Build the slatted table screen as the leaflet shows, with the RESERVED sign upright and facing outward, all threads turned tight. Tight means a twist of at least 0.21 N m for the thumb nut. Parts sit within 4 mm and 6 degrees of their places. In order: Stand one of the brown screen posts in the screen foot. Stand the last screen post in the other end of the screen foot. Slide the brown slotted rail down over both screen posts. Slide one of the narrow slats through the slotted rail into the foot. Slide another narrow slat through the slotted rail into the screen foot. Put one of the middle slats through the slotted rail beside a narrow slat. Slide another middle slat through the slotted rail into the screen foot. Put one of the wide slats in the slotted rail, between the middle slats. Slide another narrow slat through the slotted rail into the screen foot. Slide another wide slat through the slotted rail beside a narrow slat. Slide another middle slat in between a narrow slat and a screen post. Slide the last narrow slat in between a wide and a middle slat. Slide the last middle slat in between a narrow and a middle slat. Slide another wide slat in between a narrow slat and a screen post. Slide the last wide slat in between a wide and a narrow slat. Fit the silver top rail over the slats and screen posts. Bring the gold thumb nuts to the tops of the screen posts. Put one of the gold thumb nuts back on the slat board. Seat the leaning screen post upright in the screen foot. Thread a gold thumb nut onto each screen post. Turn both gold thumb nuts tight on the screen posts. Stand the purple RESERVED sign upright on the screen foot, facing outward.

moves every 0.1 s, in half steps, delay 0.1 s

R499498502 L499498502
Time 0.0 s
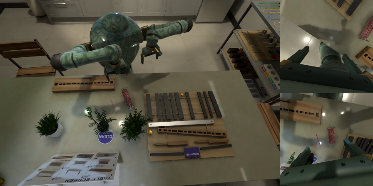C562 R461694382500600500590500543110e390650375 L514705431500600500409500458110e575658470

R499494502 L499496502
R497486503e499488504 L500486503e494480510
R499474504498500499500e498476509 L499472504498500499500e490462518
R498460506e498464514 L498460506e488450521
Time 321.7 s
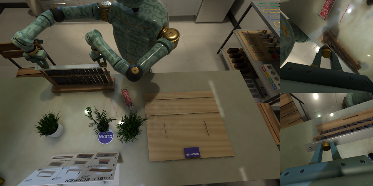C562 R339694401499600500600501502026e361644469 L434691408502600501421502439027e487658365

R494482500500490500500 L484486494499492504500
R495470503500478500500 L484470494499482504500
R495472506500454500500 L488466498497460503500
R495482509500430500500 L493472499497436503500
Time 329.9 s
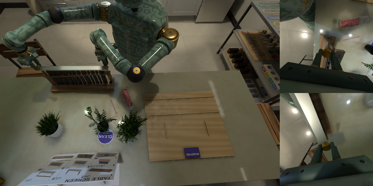C562 R329693398500600500478500402026e363641462 L439691409500600500489500401027e490654361

R500496500500604497500e503480500 L500498503497594500500e497506503
R500494500498566499500 L502496501497560500500
R502490501 L502492501500522500500
R502492501500502500500 L502492501
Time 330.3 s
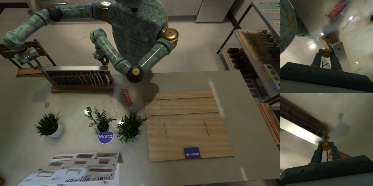C562 R329692398500600500428499431026e363638462 L439691410500600499439499421027e490657362

hold
hold
hold
R502494501 L502494501
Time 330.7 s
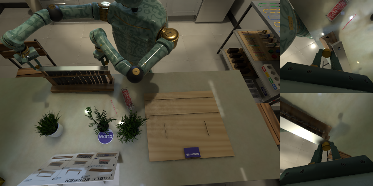C562 R329692398500600500428500431026e363638462 L439690409500600500439500421027e490657362

R503490503 L499490502
R509486502 L493486499
R516484503 L486484498
R526486504 L477488499
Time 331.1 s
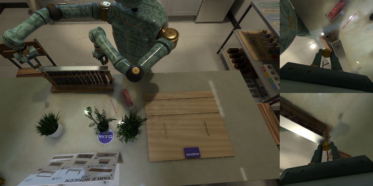C562 R330690398500600500428500431026e363637463 L438688409500600500439500421027e489655362

R533492504 L469494500
R530498505 L472500500
R523502504 L480504499
R514506502 L490508499
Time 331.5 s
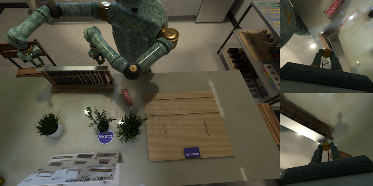C562 R336689399499600500428499431026e362635467 L432687409500600500439500421027e486654365

R506510500 L497510500
R501514498 L502514501
R500514500 L502516501
R502514501 L502516501
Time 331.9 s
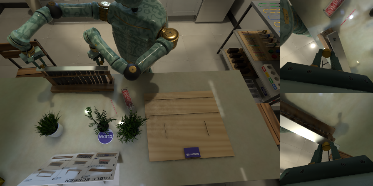C562 R337691399500600500428500431026e362636467 L431690409500600500439500421027e485656366

R502514501 L502516501
R502512501 L502514501
R500510500 L501508498
L500504500
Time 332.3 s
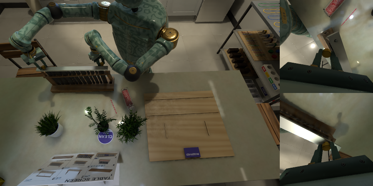C562 R337693399499600499428499431026e362638468 L431693409500600500439500421027e486660366

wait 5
L498500499
hold
hold
R502502501 L498492499
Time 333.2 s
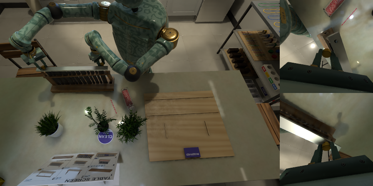C562 R337693399499600499428499431026e362638467 L431694409500600500439500421027e486660366

R502492501 L498484499500496500500
R500480503500490500500 L500476497500482500500
R500468503500474500500 L503472497500462500500
R502474504502448501500 L504480498500438500500
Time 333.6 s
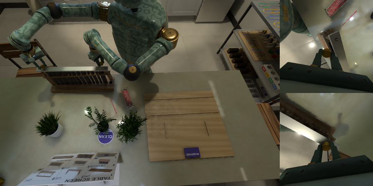C562 R337691399500600499432499427026e362637468 L431690409500600500447500415027e486657366

R502486504502424501500 L503490497500418500500
R499496507500410503500 L503496497500406500500
R498498506499404502500 L503498497502402501500e509462492
R499498507502402501500 L505498497500402503500
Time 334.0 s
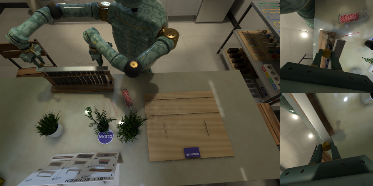C562 R337688400499600500482500402026e362638468 L431688408500600500506500400027e487647364

R499498507502402501500 L505498497500402500500
R500498506500400503500 L504496495500402500500
R499498507499402502500 L503496497500402500500
R499498507500402503500 L504498498500402500500
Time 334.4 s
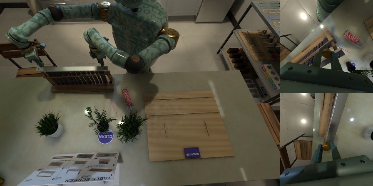C562 R336688401500600500553500415026e361641469 L432688407500600500571500430027e489638363

R499498507500402503500 L504498495502402501500
R500498506502402501500 L504496495502402501500
R500498506502402501500 L505496497500402500500
R498498506500400503500 L504498498500402500500
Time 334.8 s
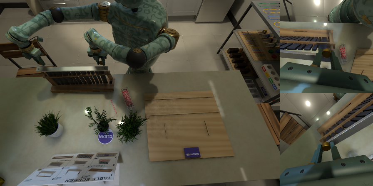C562 R336688402500600500596500472026e361645470 L432688406500600500600500496027e491628364

R499498507500402503500 L504498498500404500500
R499498507500402503500 L503496497500402500500
R500498506499402502500 L504496495500402500500
R500498506500402500500 L505498497500402500500
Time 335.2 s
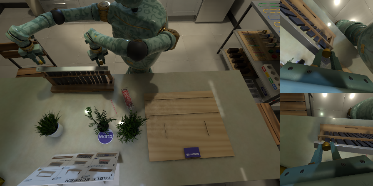C562 R335688403499600500590501543026e361648470 L433688405500600500578500563027e492618367

R499498507502400501500 L505498497500400500500
R499498507500402503500 L503496497500402500500
R499498507500400503500 L504496498502402501500
R499498507499400502500 L505498497499400502500
